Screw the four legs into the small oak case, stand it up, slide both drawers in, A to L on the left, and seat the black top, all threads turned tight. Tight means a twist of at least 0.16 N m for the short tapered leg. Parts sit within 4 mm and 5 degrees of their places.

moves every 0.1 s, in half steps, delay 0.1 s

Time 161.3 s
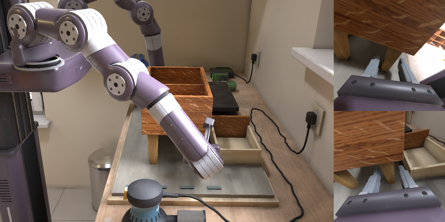C523 R525627475501536593600500499052e477563444 L493626544499536407402483495052e475541591

R498480432479510500500 L499474577525492520500
R504478447497528501500 L499460575513492519500
R511474459513542500500 L499442563505494512500
R517468466518552497500 L499424542501500504500
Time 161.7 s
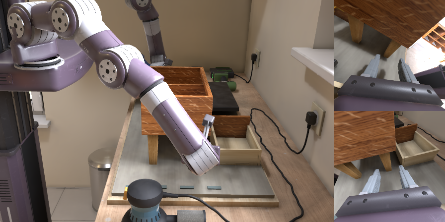C523 R526623462513543589599500485052e474553438 L493619559500548412406471484052e472529599

R523462467518560495500 L502426521497490503500
R527456473516566495500 L504444508492470506500
R529452480516568497500 L507462504487448508500
R532450485517570499500 L512468510486432510500
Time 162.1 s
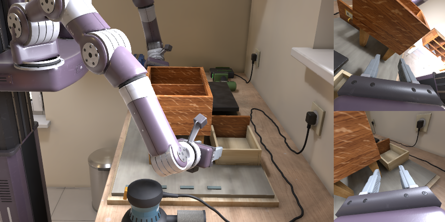C523 R532615455553532578582502443052e467543435 L494606563512546412410467471052e467517602

R528448486518572504500 L512470521488422513500
R518448483520572509500 L512474529489416515500
R500454475525572512500 L508478534491414516500
R481464467528574517500 L504484539491414516500
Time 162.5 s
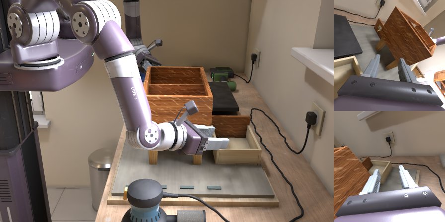C523 R537603450588527539535518408052e460525444 L497600569561542433451454426052e454508603

R467476464531574522500 L501490544490416518500
R458488466535572528500 L498494546490422520500
R456494467538568533500 L496496547491430522500
R455494469539566535500 L494496544492436525500
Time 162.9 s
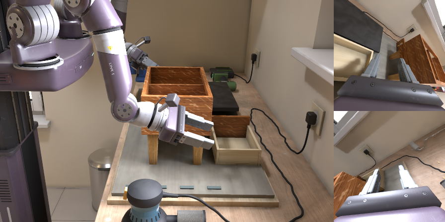C523 R529601443592539503486540409052e455515451 L497598577582548468499445416052e450503598

R455496471540564538500 L493496542495444528500
R453498475542560540500 L492498539497452530500
R453496477543558543500 L490498537497456535500
R454496479542558545500 L489500534496460541500
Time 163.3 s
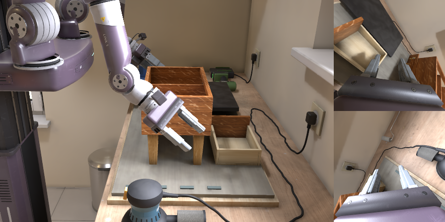C523 R517601437568570480432551447052e451497460 L494598587574567501548448429052e449491586

R457496482541554544500 L488500532491460543500
R462494486539550542500 L487498529484456543500
R464494487535542541500 L486498523479452541500
R466492487527532540500 L487498521475448540500
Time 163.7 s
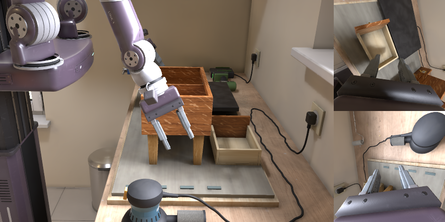C523 R509601435539590483408537486052e451490460 L491599593551585511577460450052e448483582

R469492486521522538500 L490496520475452538500
R474494490518516535500 L491496516478460537500
R480494491516514530500 L491498514481468534500
R483494495512512527500 L489498513484476531500
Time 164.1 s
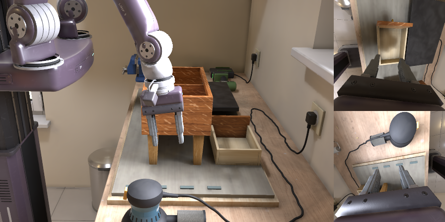C523 R503601433511599495401512506052e455489456 L488598596522597508597480485052e451479583

R489496496509508519500 L488498511489480528500
L491496508490484524500
L494496505493488515500
L495498503498494506500
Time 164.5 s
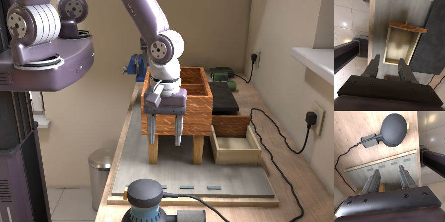C523 R501600433500600500401500511052e459490453 L487598598502600501600498500052e455479586

L496500501
R498498499500502500500 L498498499500500500500
R498498499
R498498499500500500500
